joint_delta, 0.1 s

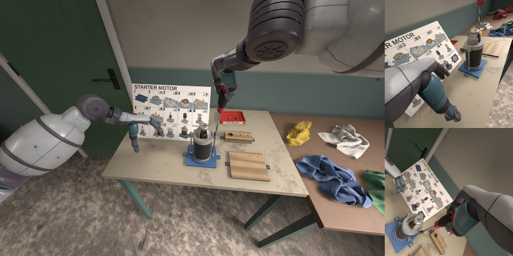R joints 138 46 -99 128 64 -71 61, 643 -57 367, 19 -11 -97, 89 43 13, 11, tips 12 37 152, 24 80 155, 9 55 80. L joints 49 56 -22 115 80 -70 5, 618 244 126, -18 -25 -95, -81 58 1, 111, tips 21 8 153, 34 -123 155, 9 -124 154. Torso joints 466. Base. Camera 205 7 611, 73 7 -69, 9 -100 0

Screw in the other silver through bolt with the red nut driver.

R504489499499496471529490t511543482i507457479 L501500500502499500502501t500499500i500500500m500500500 B500500500
